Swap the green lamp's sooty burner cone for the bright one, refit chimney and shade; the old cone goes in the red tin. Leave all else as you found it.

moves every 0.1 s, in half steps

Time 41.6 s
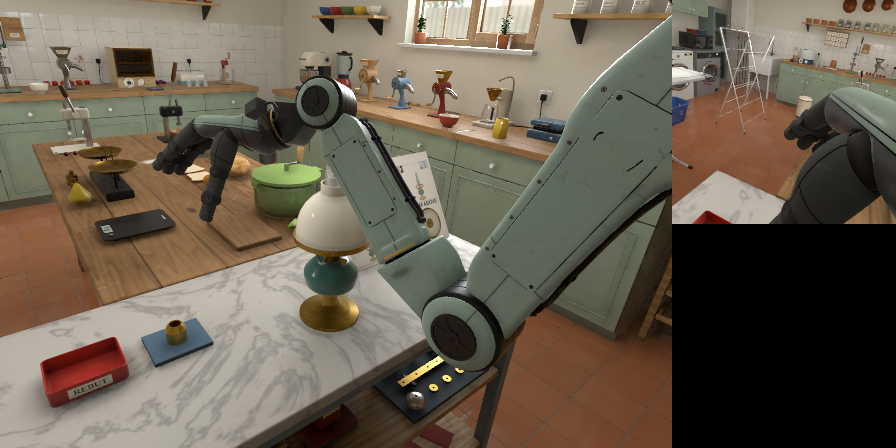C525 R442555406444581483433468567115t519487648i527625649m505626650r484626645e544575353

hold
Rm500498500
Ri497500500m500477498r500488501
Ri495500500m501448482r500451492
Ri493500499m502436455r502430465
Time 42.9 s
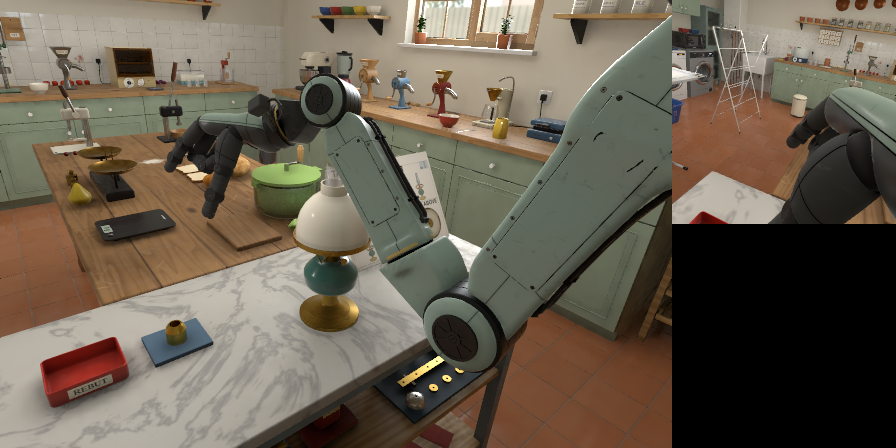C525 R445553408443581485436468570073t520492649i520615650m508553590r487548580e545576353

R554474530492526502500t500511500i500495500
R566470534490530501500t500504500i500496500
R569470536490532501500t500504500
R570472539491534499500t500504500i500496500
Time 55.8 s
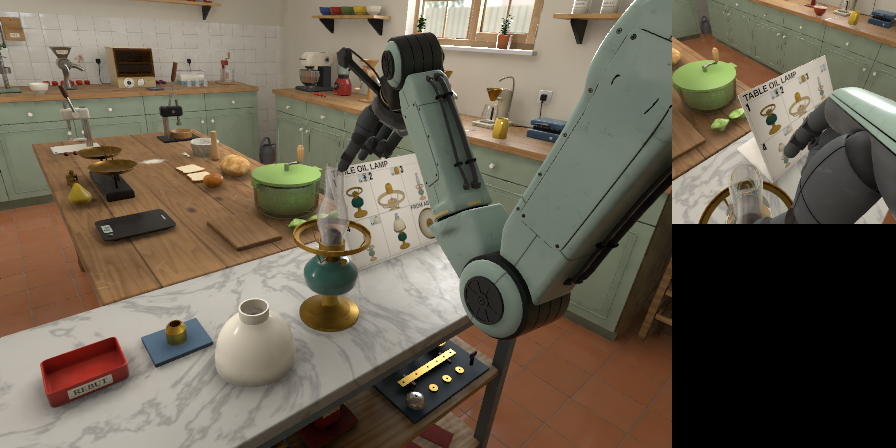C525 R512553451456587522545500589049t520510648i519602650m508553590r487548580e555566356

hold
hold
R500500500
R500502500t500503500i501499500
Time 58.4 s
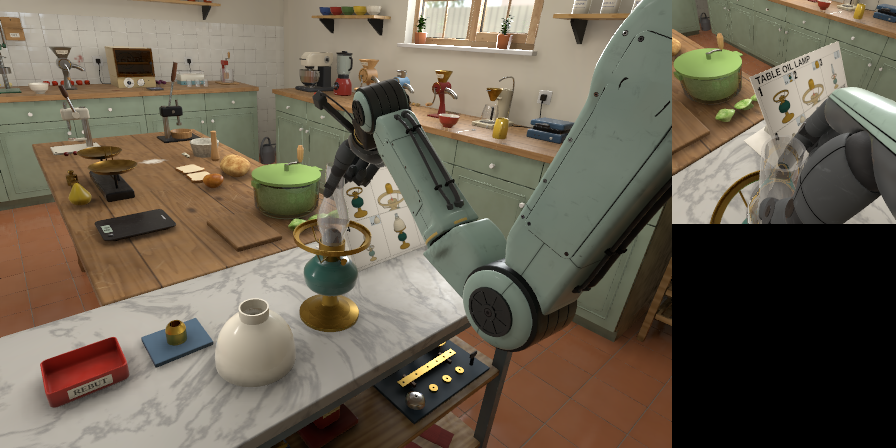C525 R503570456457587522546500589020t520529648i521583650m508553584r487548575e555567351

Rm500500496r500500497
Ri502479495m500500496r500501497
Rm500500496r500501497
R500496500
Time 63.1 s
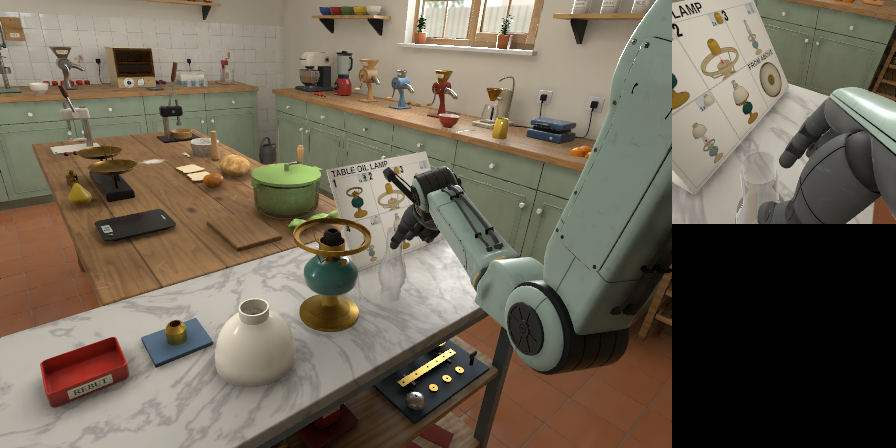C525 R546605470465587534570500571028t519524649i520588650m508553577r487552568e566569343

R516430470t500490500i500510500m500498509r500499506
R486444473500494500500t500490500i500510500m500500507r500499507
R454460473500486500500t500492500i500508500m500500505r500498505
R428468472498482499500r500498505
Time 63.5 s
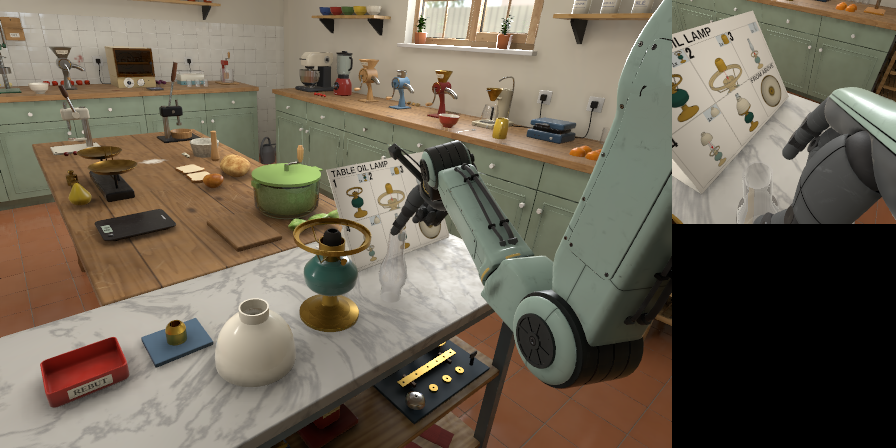C525 R543592464463587533567500575045t519512649i520600650m508552587r487549577e567570339

R415472471498482499500m500500502
R411474470500480500500
R411474470499478502500
R417474472499480502500m500500501
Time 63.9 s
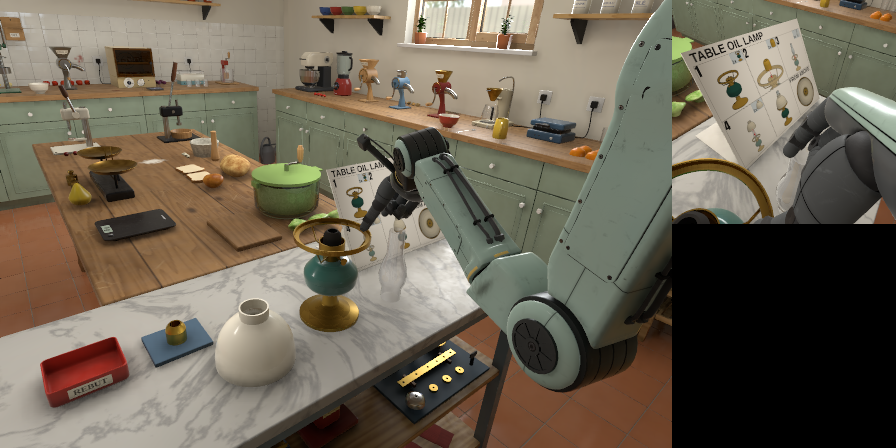C525 R524586457459587527555500584048t520510649i520602650m508552589r487548580e565570339

R425478474499482502500
R444484481499486502500
R467490490
R486496496500496500500
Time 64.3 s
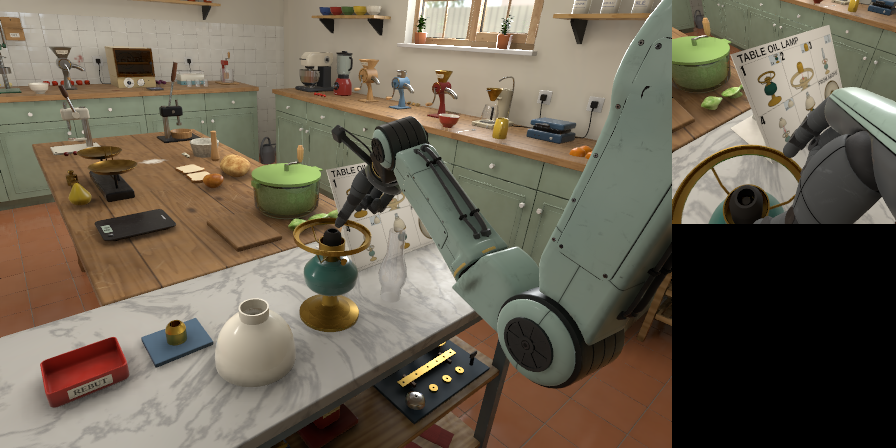C525 R511583452457587523547500588048t519510649i520602650m508552590r487548580e563569341

hold
R500500500
R500500500499500502500
hold
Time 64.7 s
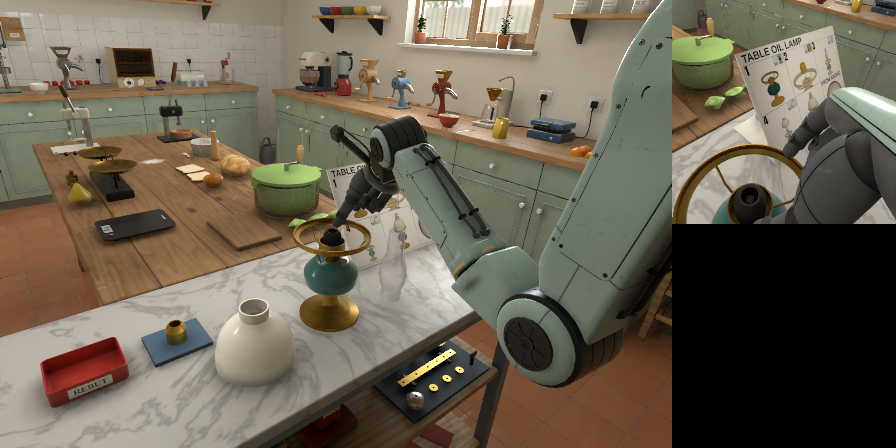C525 R511582452457587523546500589048t519510649i520602650m508552590r487548580e563569341

R499502502t500502500i500499500
R494514503t500506500i500495500
R485528505t500505500i500492500
R475548511t500505500i500495500
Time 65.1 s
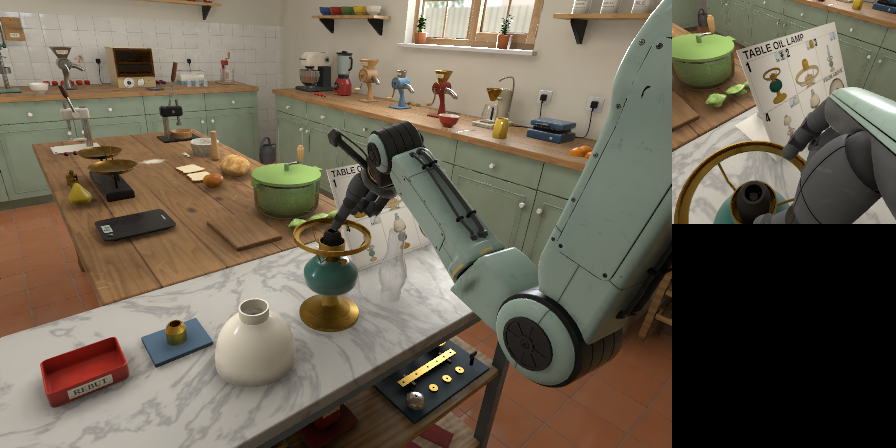C525 R509586453456587522546500589042t519514649i520598650m508552590r487548580e562569341

R469560517t500504500i500495500
R473552514t500504500
R481536509t500504500
R492518505t500505499i500494499m500500499r500500499
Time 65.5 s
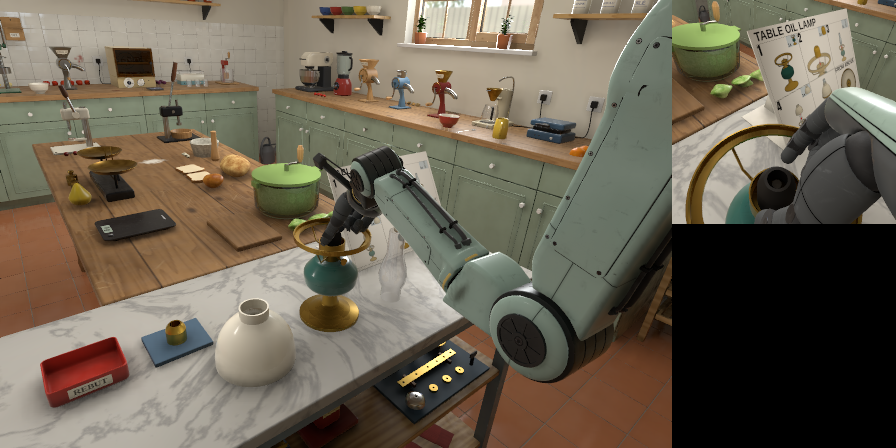C525 R503597456456587522546500589035t519518649i520593650m508552590r487548580e561569342

Rt501500500i500499500m500501500r500501500
Rt500500501r500500501
Rt500499500r500500501
Rt500501500i500498500
Rt500505500i500494500
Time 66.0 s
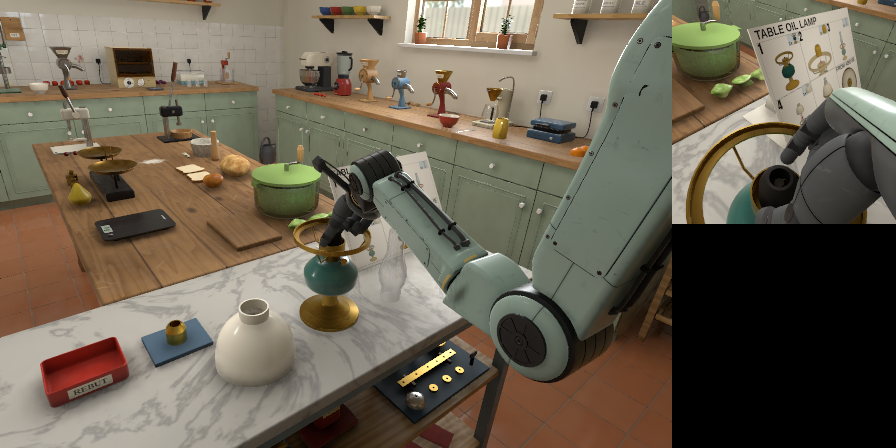C525 R503597456456587522546500589033t520520649i520591650m508553590r487548580e561569342

Rt500508500i500491500
Rt500510500i500495500
Rt500504500i500494500
Rt500499500i500498500
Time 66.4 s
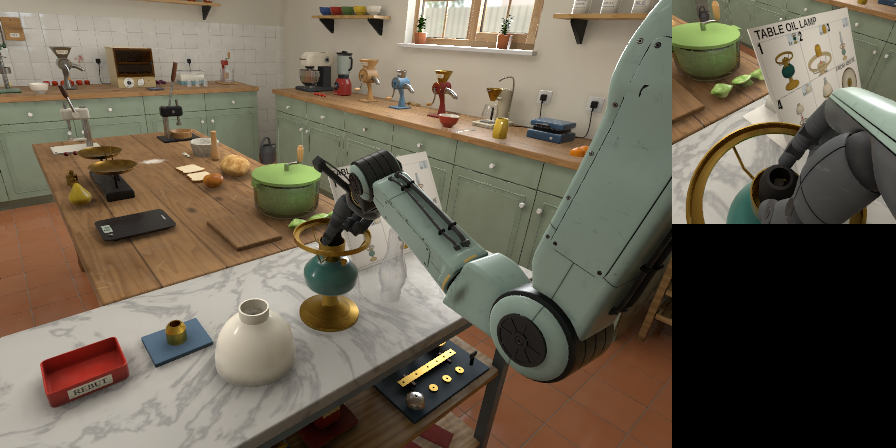C525 R503597456456587522546500589022t520528649i520585650m508553590r487548580e561569342

Rt500504499i501492499m500499498r500500498
Rt501511498i502487497m500499496r500500496
Rt501515497i502484496
R498500499m500500496r500500496
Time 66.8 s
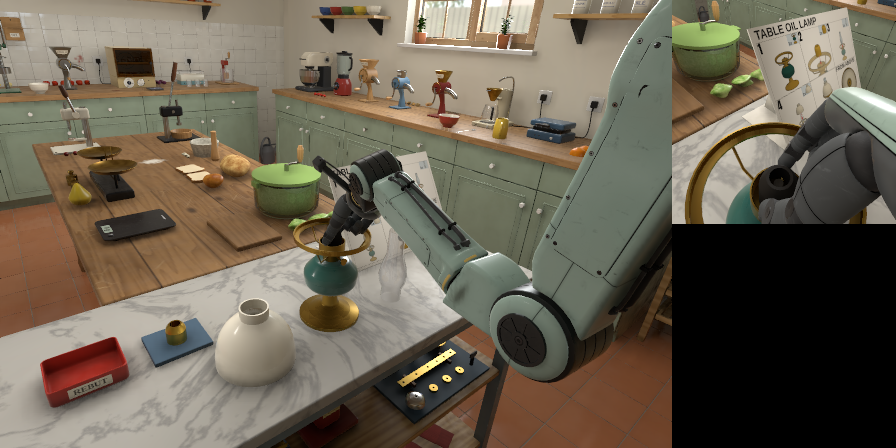C525 R503597456456587522546500589020t520528649i520583650m508552586r487548577e561569342

Rt501515497i502482496m500500496r500500497
Rm500500496r500500497
Rm500500496r500500497
R498498499m500500496r500501497
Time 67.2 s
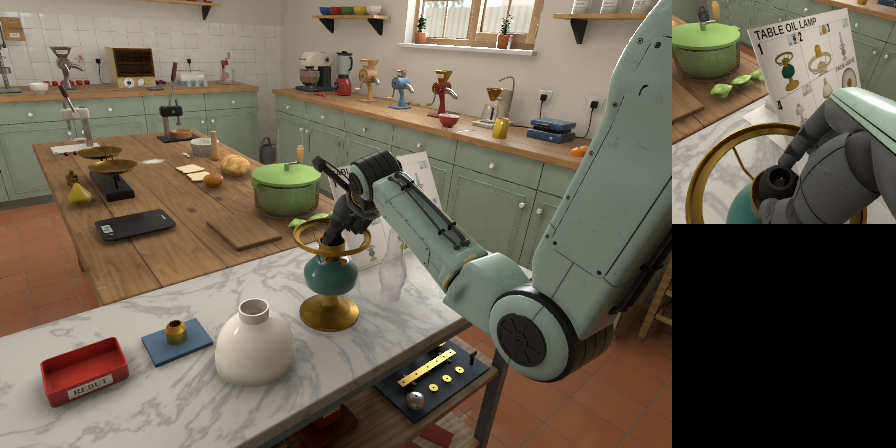C525 R503597456456587523546500589020t519528649i520583651m508552581r487549573e561569342

R498488499
R500472500m500500497r500501497
R498448499
R495434497t502515497m500501498r500501497
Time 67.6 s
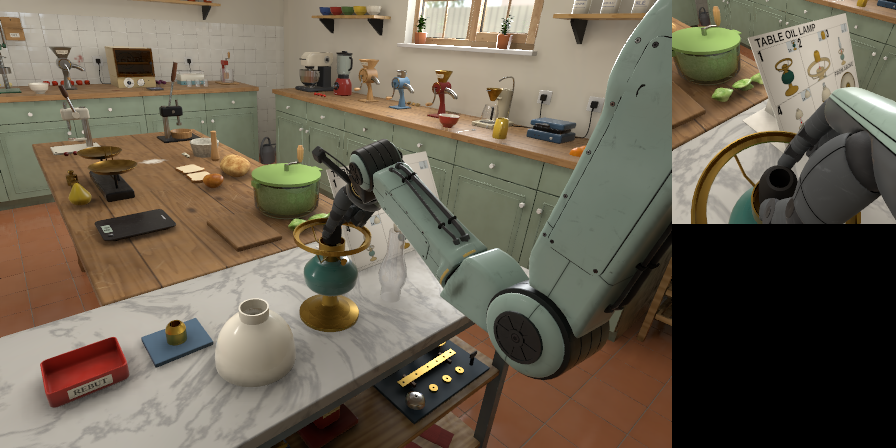C525 R503591456456587523546500589020t519528649i520582650m508552577r487550569e560569344

R480442491500496500500
R459464483500492500500
R437488472500490500500m500501499r500501499
R421504465499486502500
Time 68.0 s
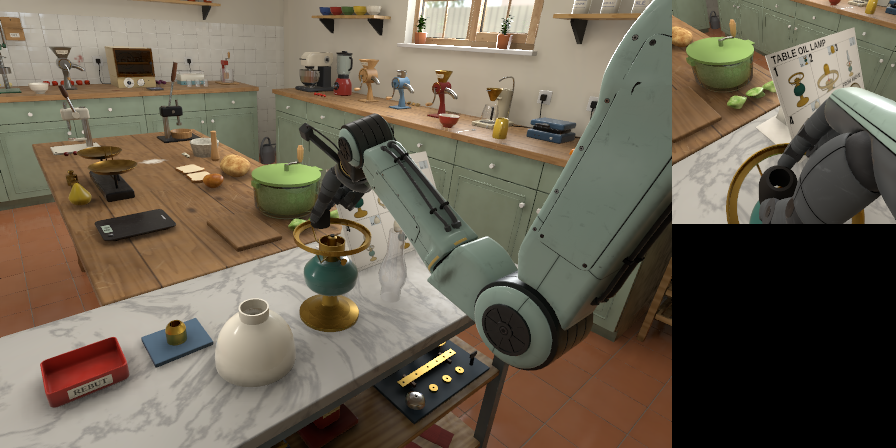C525 R494583452455587521542500591020t519528649i520582650m508553576r487551567e557568346

R414510461499484502500
R411510459499484502500
R412512457501482503500
R411512459501482503500
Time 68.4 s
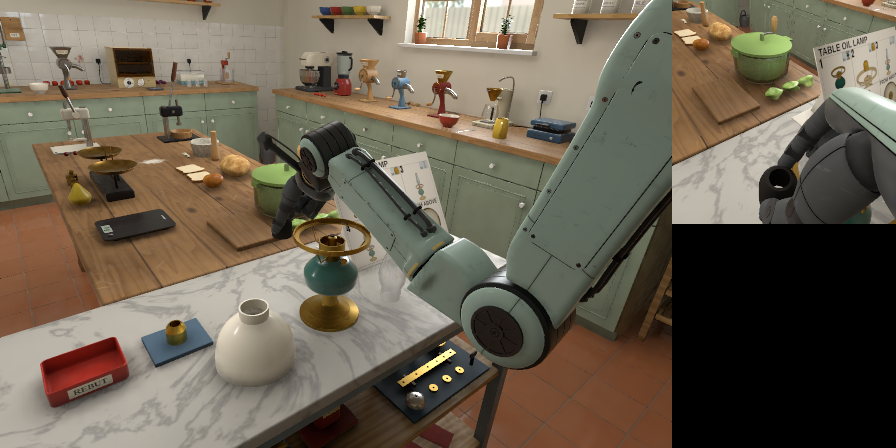C525 R475585442452587515530500595021t519528649i520582650m508554576r487551567e553567346

R411510459499484502500
R411510459499484502500
R411512459500482504500
R411510459500482504500
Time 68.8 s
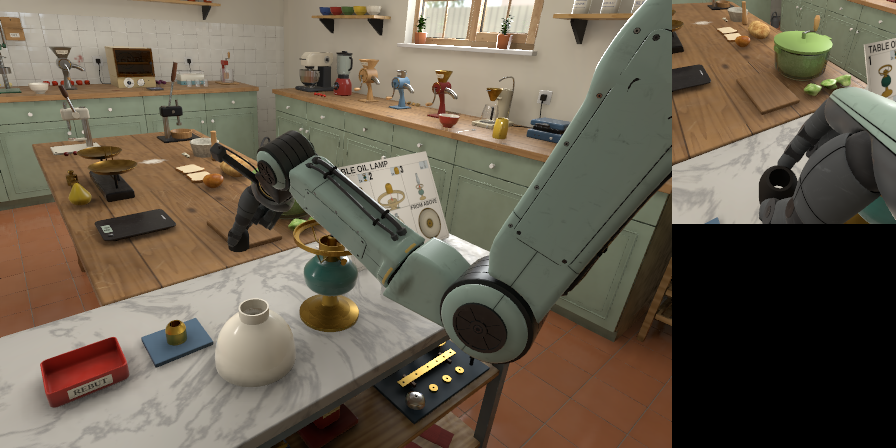C525 R454588433450586509518501598021t519528649i520582650m508554576r487551567e546566347

R411510459501484503500
R411510459501484503500
R411512459499482502500
R411510459499484502500
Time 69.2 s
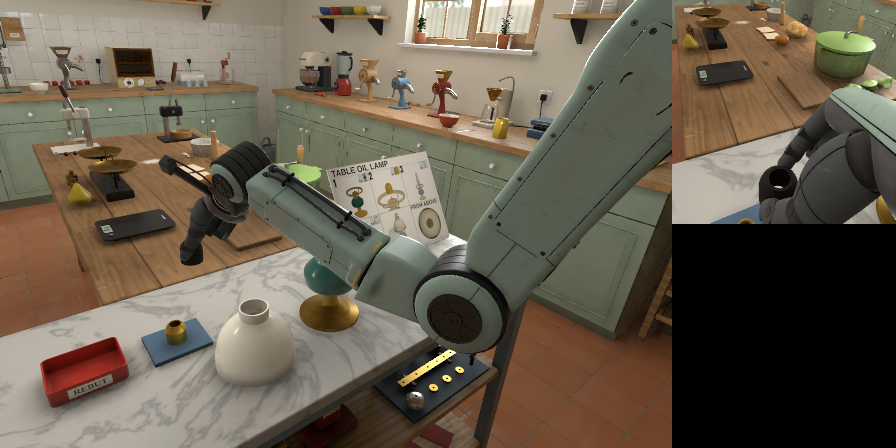C525 R434591423448586502505501600021t519528649i520582650m508554576r487551567e537563348

R411510459501484503500
R412510460501484503500
R412510460499484502500
R411510459499484502500
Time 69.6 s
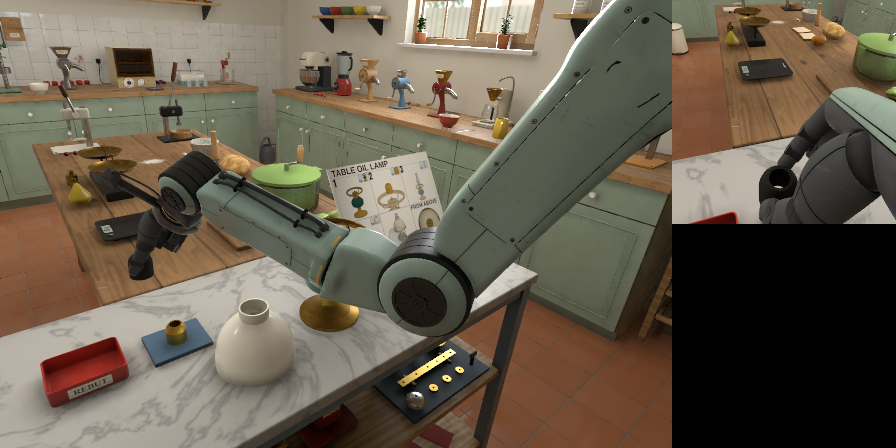C525 R414593414448585496493501600021t519528649i520582650m508554576r487551567e526559349

R411510459501484503500
R414510461500484504500
R424510467501484503500
R439510473501486503500
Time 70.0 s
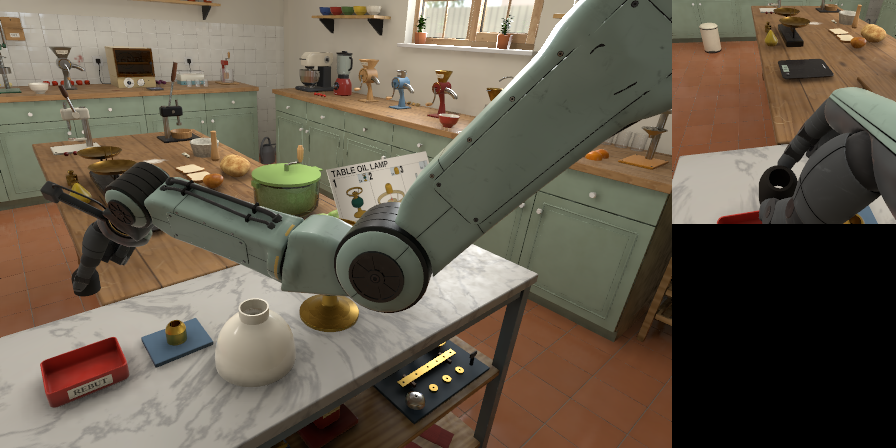C525 R394596404448585489480500598021t519528649i520582650m508554576r487551567e514552350

R463512485
R483516493
R497510498
R502504501
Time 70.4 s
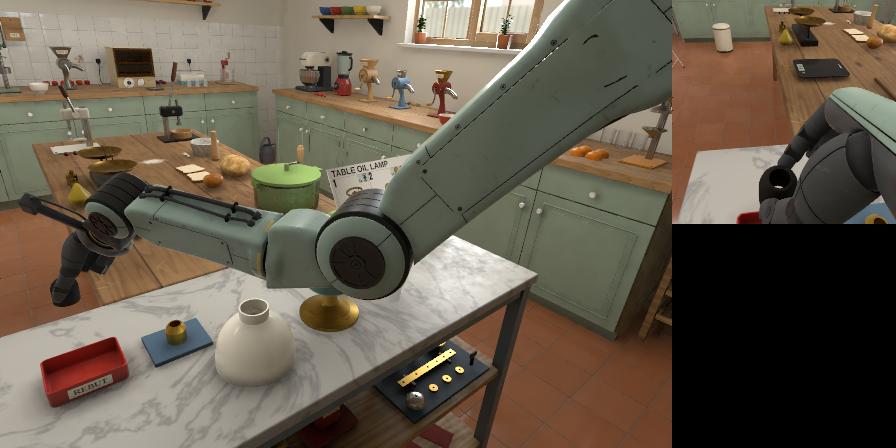C525 R389598402447584488477500597021t519528649i520582650m508554576r487551567e510549350

hold
hold
R500500500
R500508500e499506502
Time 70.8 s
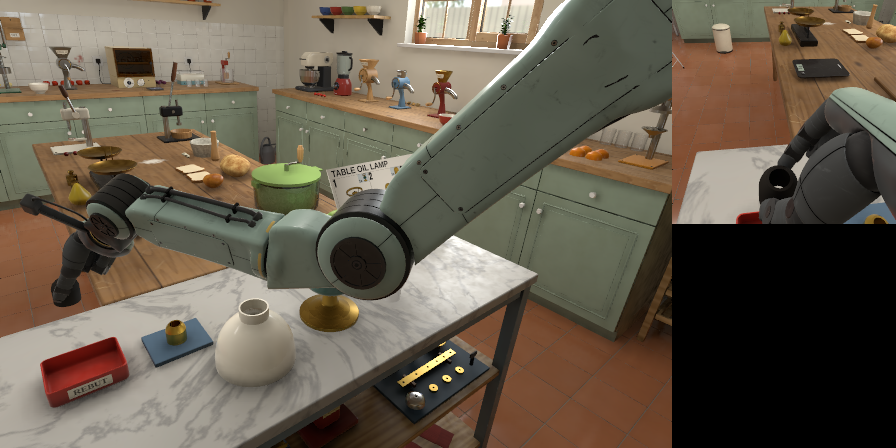C525 R389599402447584488477500597021t519528649i520582650m508554576r487551567e510549350

R500520500e499520502
R500534500e500534500
R500546500e499540502
R500548500e499540502
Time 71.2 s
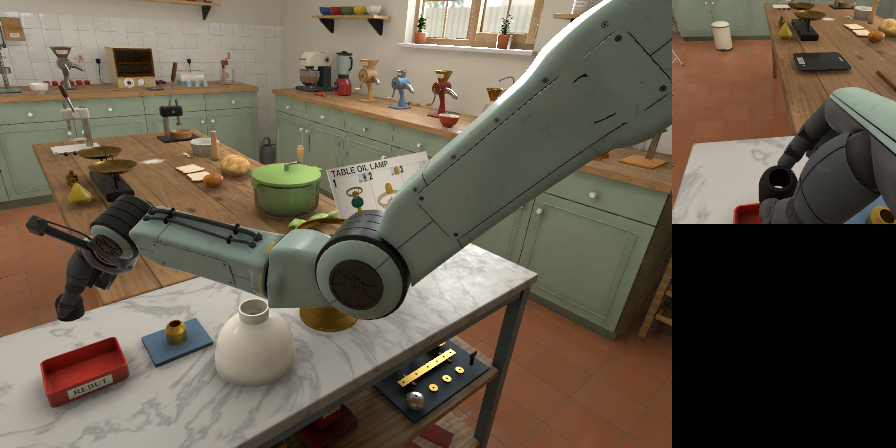C525 R389608402447584488477500597021t519528649i520582650m508554576r487551567e510555350

R500542500e500540500
R500540500e500540500
R502538501e500540500
R502538501e500540500
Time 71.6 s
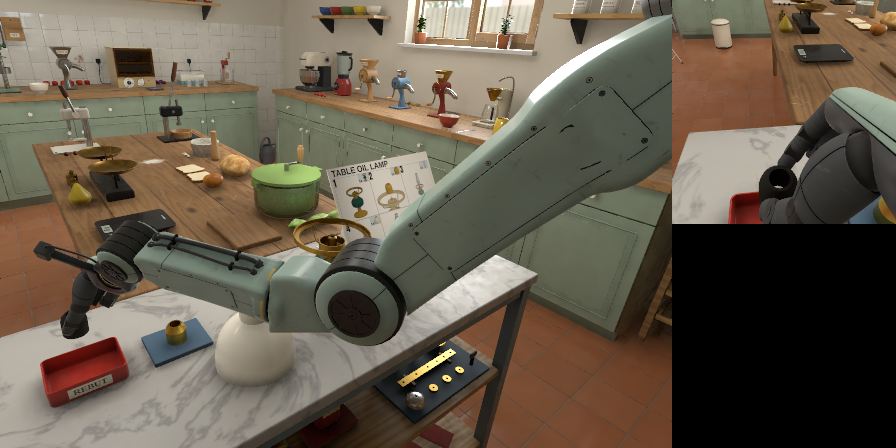C525 R389617402447584488477500597021t519528649i520582650m508554576r487551567e510564350

R500540500e500540500
R500540500e500540500
R500536500e500540500
R500530500t503515497i502484496e500540500
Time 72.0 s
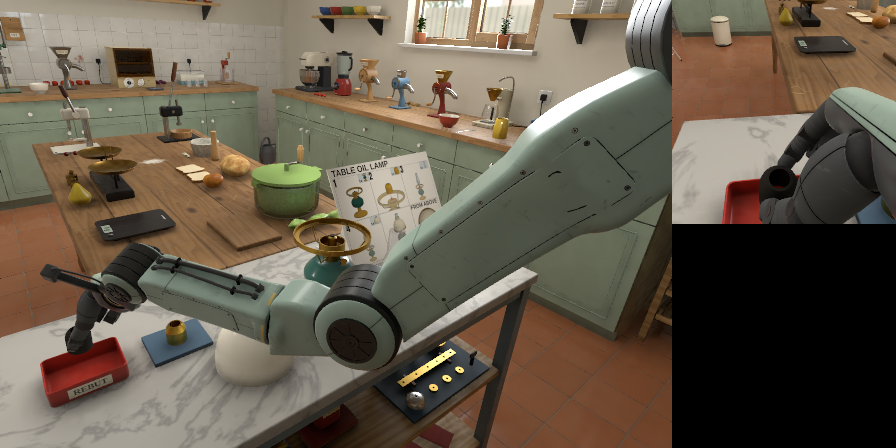C525 R389625402447584488477500597021t519528649i520582650m508554576r487551567e510573350

R500520500e500534500
hold
hold
hold
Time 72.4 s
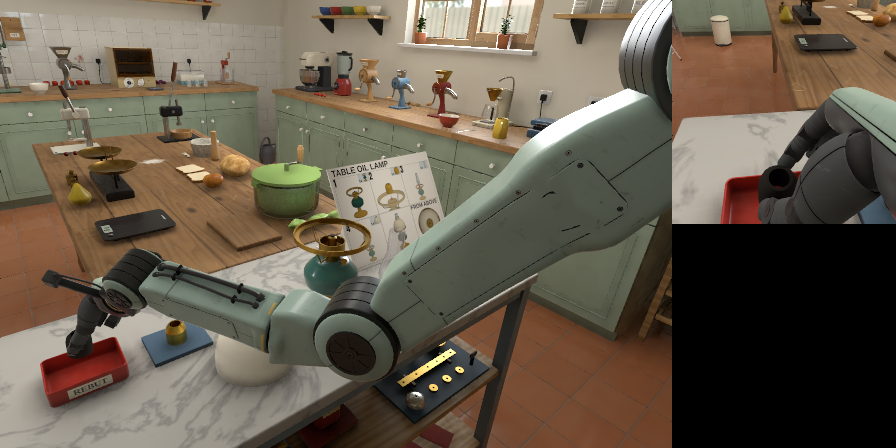C525 R389627402447584488477500597021t520528649i520582650m508554576r487551567e510577350

hold
hold
R501512498
R501522498
R499536497500498500500
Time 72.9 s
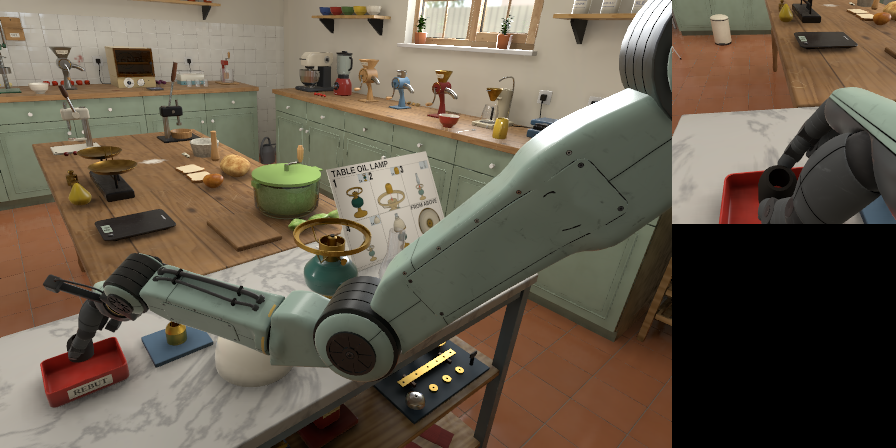C525 R389630402447584488477500597021t520528649i520582650m508554576r487551567e510577350

R497546498
R498546499
R499536497500500500500
R501526498
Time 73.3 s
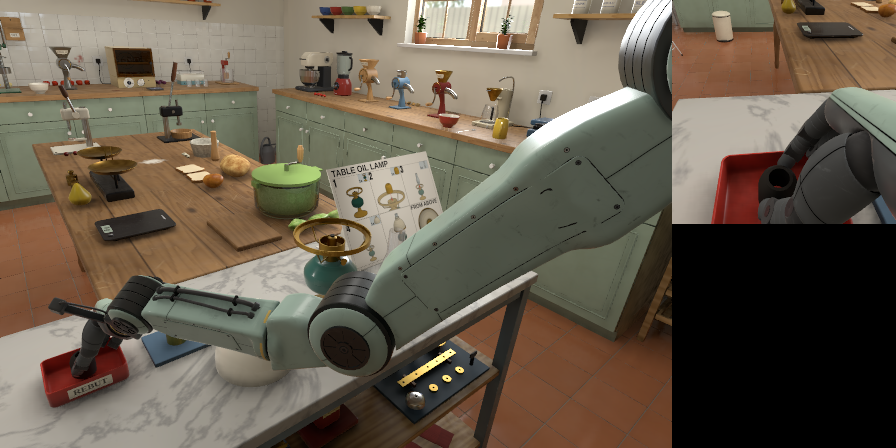C525 R388639401447584487476500597021t520528649i520582650m508554576r487551567e508576351

R500518500
hold
R502502501
hold
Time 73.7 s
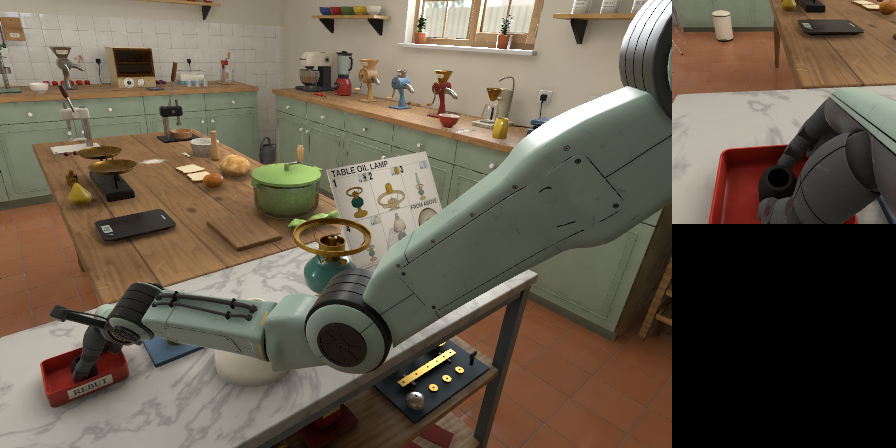C525 R388641401447584487476500597021t521528649i520582650m508554576r487551567e508575351

hold
hold
hold
Rt500508498i501492498
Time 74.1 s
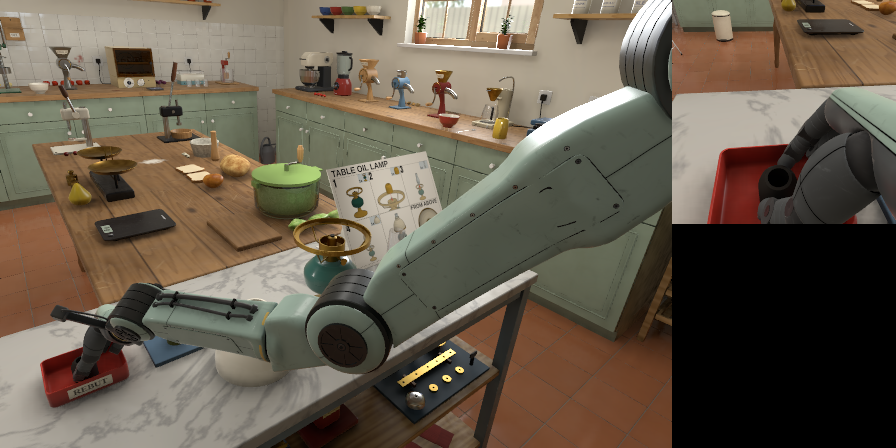C525 R388641401447584487477500597021t521528649i520582650m508554576r487551567e508575351

R500498500t499500500i500499500
R500486500t500499500i500501500
R500470500
R503450502t501500500i500501500
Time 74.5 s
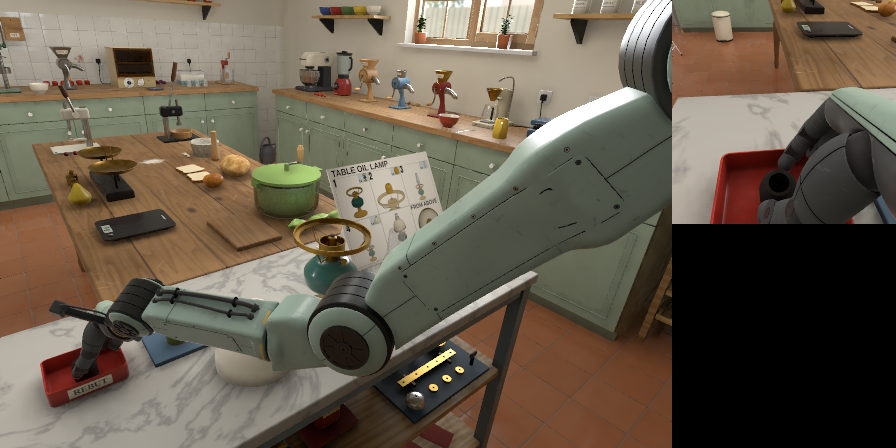C525 R389638401447584487477500597023t520527649i520583650m508554576r487551567e509576351

R510438503t500497500i499504500m500499505r500498504
R521448512500504500500t499494500i499507500m500498508r500497507
R534472520499510497500t499495500m500498509r500498509
R543486525499512497500t499498500m500500507r500499507
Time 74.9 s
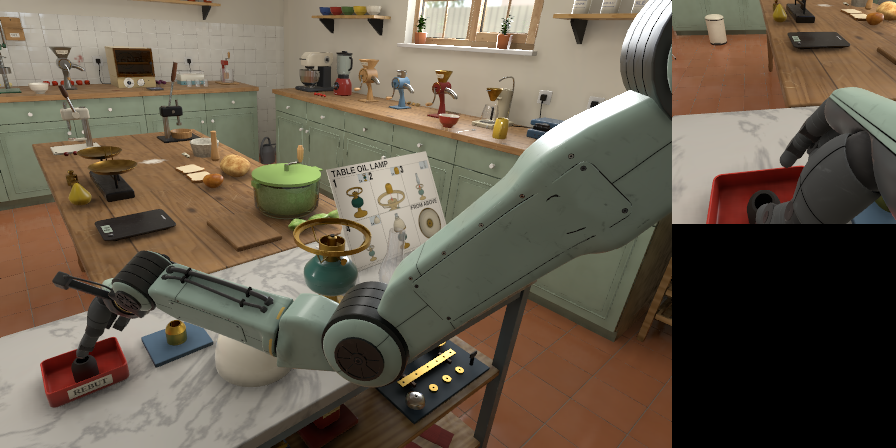C525 R393628404447584489480500598029t520522649i519589651m508552583r487548574e513580350

R551494528501512498500m500501506r500500505
R566496537501516498500m500500503r500500503
R581496543499520497500m499500502r500500502
R588494547499524497500
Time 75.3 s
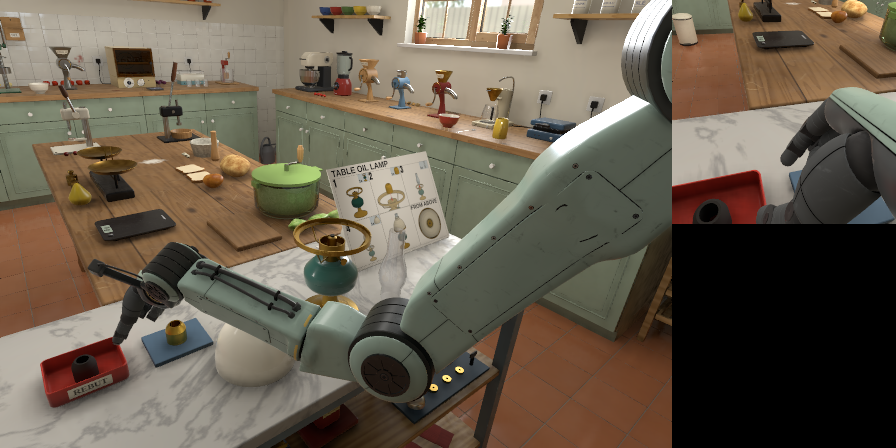C525 R408626412448585496493500600030t519522649i519590651m508552588r487548579e522585350

R589494550499524497500m500500501
R585496548500524496500
R577496543502522497500
R556496531501516498500
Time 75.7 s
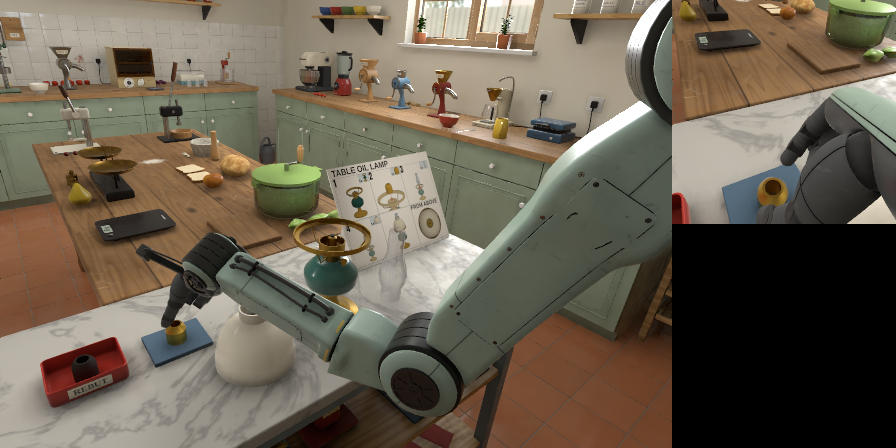C525 R427625423449586505511500599030t519522649i519590651m508552589r487548579e532590349

R533498519499508497500
R514500511501504498500
hold
hold
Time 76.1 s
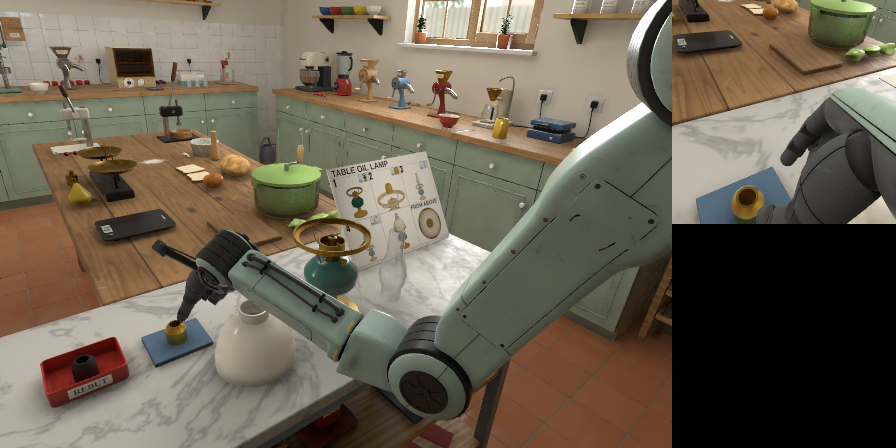C525 R432625426450586508515500599030t519522649i519590651m508552589r487548579e534590349

hold
R493514500
R483530501t500497500i500503500
R470550503
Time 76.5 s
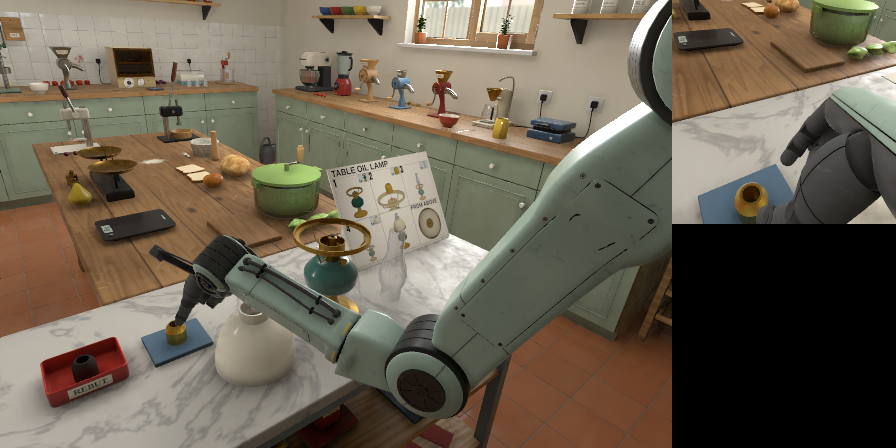C525 R430628426450586507515500599031t519522649i519591651m508552589r487548579e532590349

R460560504
R468552502
R478534501500500500500
R491518499
